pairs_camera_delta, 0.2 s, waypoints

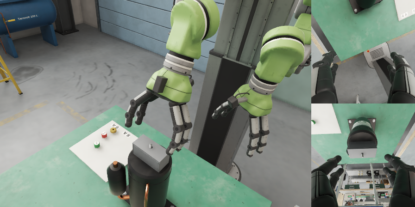R -5 68 481, -32 90 29, 76 42 -49, 104, tips 18 -60 146, 18 60 147, -18 60 147, -18 -60 147. L 231 78 608, -16 78 61, -42 -61 67, 126, tips 18 74 147, 18 -74 147, -18 -74 147, -18 74 147. Base. Camera 659, 5 -79 -61

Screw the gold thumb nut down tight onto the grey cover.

R: position x=-11 y=-17 z=+16 rotation rx=-0.8 ry=+5.5 rz=+1.0 grip=-14 thumb thumb_x=+0 thumb_y=+11 thumb_z=+1 index index_x=+0 index_y=-7 index_z=+0 middle middle_x=+0 middle_y=-7 middle_z=+0 ring ring_x=+0 ring_y=+7 ring_z=+0 | L: position x=+0 y=+0 z=+0 rotation rx=-0.1 ry=+0.0 rz=+0.0 | base forward=+0 left=-1 turn_left=+0.0
